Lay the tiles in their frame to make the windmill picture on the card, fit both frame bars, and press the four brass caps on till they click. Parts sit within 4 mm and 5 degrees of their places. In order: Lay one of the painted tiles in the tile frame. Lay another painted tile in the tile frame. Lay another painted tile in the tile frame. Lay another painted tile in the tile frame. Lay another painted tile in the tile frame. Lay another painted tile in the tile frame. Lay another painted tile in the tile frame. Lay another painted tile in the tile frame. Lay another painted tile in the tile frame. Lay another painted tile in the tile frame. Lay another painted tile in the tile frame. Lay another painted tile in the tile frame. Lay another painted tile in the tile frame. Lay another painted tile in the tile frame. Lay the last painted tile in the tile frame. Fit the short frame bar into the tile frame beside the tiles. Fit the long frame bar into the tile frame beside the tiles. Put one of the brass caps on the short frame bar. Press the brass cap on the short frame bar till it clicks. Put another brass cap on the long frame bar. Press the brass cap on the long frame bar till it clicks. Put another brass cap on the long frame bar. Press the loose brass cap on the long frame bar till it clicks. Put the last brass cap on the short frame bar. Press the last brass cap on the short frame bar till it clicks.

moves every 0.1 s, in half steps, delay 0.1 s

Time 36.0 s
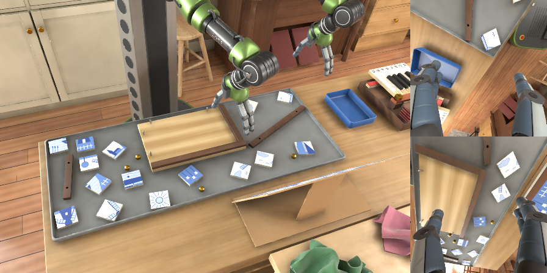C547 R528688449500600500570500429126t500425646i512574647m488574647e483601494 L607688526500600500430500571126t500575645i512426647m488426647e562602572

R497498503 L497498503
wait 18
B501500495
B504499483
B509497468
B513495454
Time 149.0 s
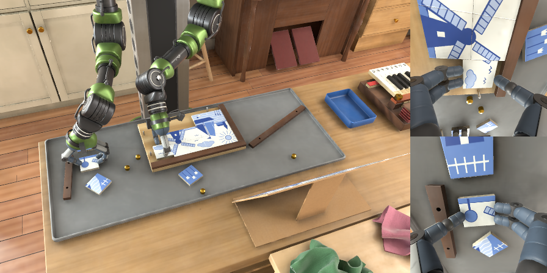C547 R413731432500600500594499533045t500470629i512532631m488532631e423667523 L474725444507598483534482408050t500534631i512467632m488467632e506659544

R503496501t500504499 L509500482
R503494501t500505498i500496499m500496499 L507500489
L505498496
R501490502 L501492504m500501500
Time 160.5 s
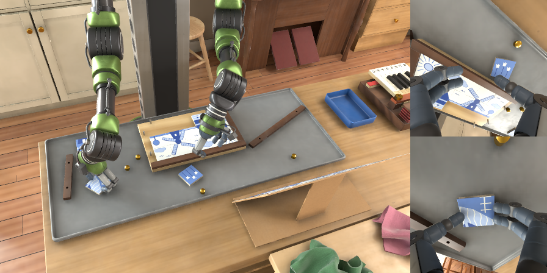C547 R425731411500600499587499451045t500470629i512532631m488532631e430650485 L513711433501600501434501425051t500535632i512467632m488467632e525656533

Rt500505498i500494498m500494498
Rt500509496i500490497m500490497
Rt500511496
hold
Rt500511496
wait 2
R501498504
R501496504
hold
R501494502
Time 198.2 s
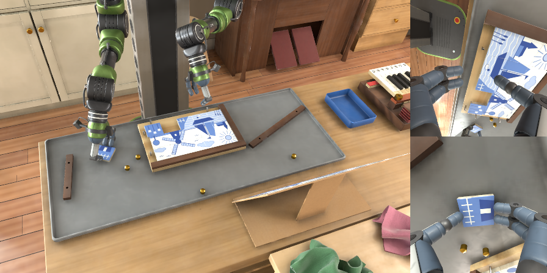C547 R423730443500600501519499598047t500467630i512531631m488531631e422668546 L505710495500600500552500415050t500534631i512467632m488467632e530668589

Rt500501499i500499499m500501500 L508498506
Rt500504498i500496498m500498499
R499502503t500508496i500493497m500494498
R499500503t500511496i500491497m500493498
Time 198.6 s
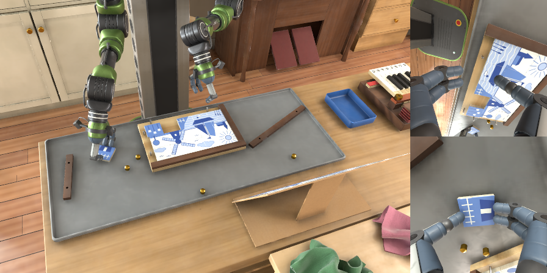C547 R423731443500600501519499598045t500469629i512531631m488531631e422668546 L506710496500600500554500416050t500534631i512467632m488467632e530668590

R501498502
R501496502i500490497m500492497
R501494502
R499492503
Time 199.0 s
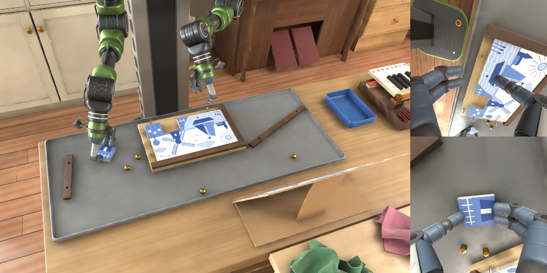C547 R424730443500600501519499598045t500469629i512531631m488531631e422668546 L506710496500600500554500416050t500534631i512467632m488467632e530668590

R501490502
R501488502
R501486502
R499476503
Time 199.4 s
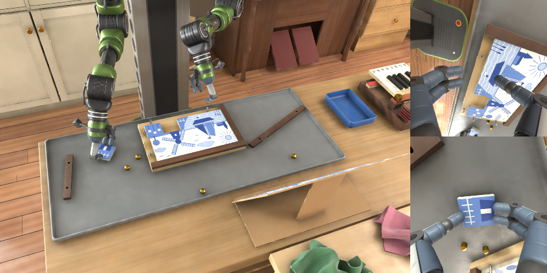C547 R424729443500600501519499598045t500469629i512531631m488531631e422668546 L506710496500600500554500416050t500534631i512467632m488467632e530668590

R499464503
R505452503498504501500
R511448501498512501500
R529452499496530499500
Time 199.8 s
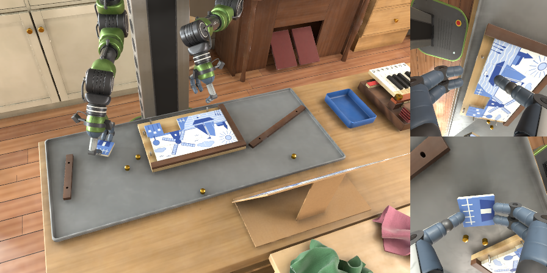C547 R424721444500600500522500598045t500469629i512531631m488531631e422668547 L506710496500600500554500416050t500534631i512467632m488467632e530668590

R547458497496550499500
R568470497492570496500
R581480497487586494500
R589486496482596489500
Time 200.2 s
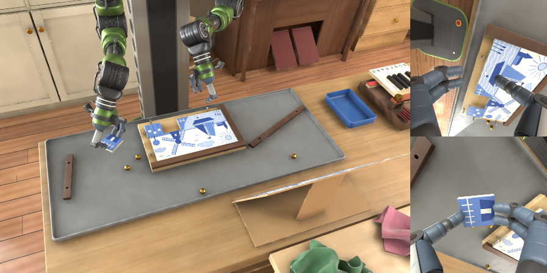C547 R435716443501600496557503582045t500469629i512531631m488531631e422668543 L506710496500600500554500416050t500534631i512467632m488467632e530668590

R593486495478602484500
R593484495477602476500
R593484495477602469500
R592482498476600459500
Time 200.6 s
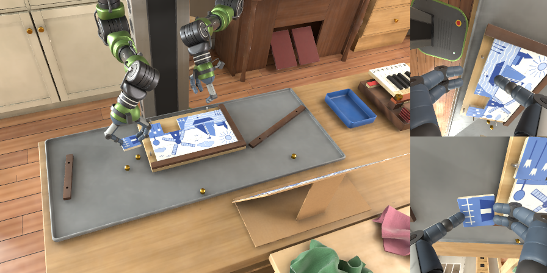C547 R452713441507598479595500532045t500469629i512531631m488531631e425668535 L506710496500600500554500416050t500534631i512467632m488467632e530668590

R592480498475598449500
R592482498482598443500
R591486496494596441500
R590488494503594438500
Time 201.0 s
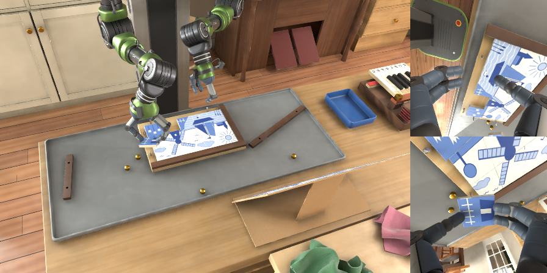C547 R469710440518590459592470475045t500469629i512531631m488531631e429668530 L506710496500600500554500416050t500534631i512467632m488467632e530668590

R592490493510592434500
R592492493519592435500
R593496495528590438500
R594500493539592445500
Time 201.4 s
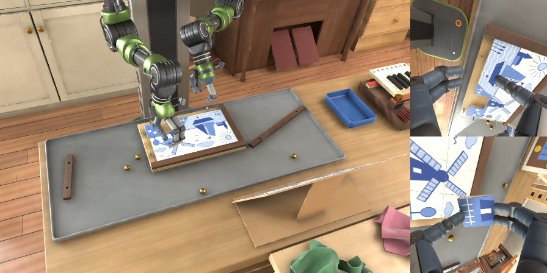C547 R485709439526585454547447429045t500469629i512531631m488531631e433666524 L506710496500600500554500416050t500534631i512467632m488467632e530668590

R594504493547594451500
R596506490554596459500
R596508490557600467500
R596510490558604477500
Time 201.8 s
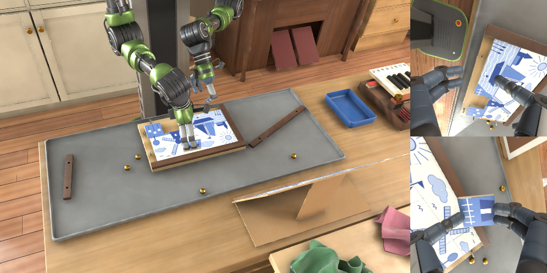C547 R502711437523591466484468406045t500469629i512531631m488531631e440662512 L506710496500600500554500416050t500534631i512467632m488467632e530668590

R596514492556606486500
R596514492553610494500
R596516490546612500500
R589514490537604505500
